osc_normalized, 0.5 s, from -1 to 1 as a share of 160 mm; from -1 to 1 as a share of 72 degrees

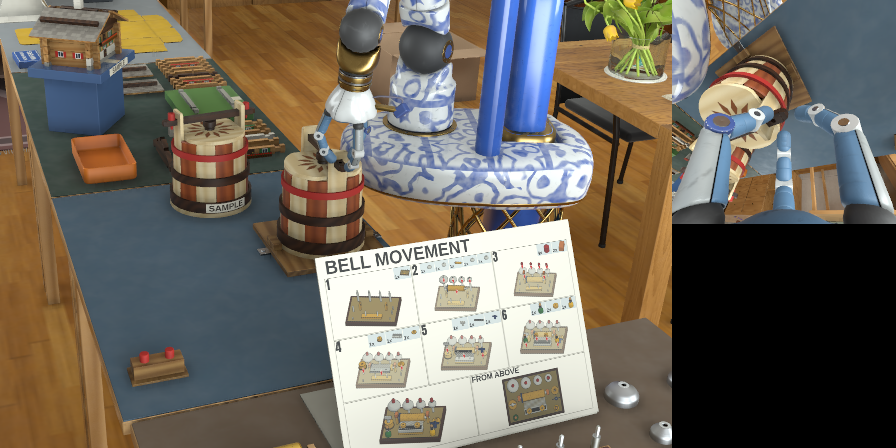R 237 305 231, 6 -14 -99, 65 76 -7, 29, tips 0 -22 146, 20 11 146, -19 11 146. Base. Camera 341 1925 899, -5 -89 -44, -100 4 4

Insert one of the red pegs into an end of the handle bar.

[-0.017, 0.032, 0.395, 0.000, 0.000, 0.000, 0.59, 0.000, 0.000, 0.000, 0.000, 0.000, 0.000, 0.000, 0.000, 0.000, 0.000, 0.000, 0.000]
